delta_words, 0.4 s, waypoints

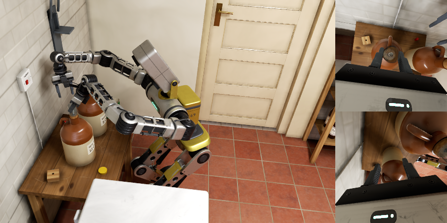R -517 1042 1439, 12 97 -21, 87 0 49, 60. L -437 1004 1271, -52 85 9, 17 0 99, 38. Base. Camera 1984, 3 62 78, 100 -5 0

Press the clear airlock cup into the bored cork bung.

R right 0 L right 1 up 2 tipright 1 open 24 B500500500
